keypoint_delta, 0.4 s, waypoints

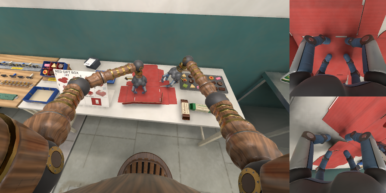R 219 797 722, -43 90 1, -90 -43 3, 70, tips 0 -44 179, 45 0 179, 0 45 179, -45 0 179. L -48 812 646, 0 100 0, -68 0 74, 70, tips 0 45 179, 45 0 179, 0 -45 179, -45 0 179. Base. Head 5 55. Camera 1683, 0 82 57, 100 0 0

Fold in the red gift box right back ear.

R485481501506502501497498501t500500500i500500500m500500500r500500500 L500516499496500503503500497t500500500i501501501m498497501r490502503 B500500500 E500500
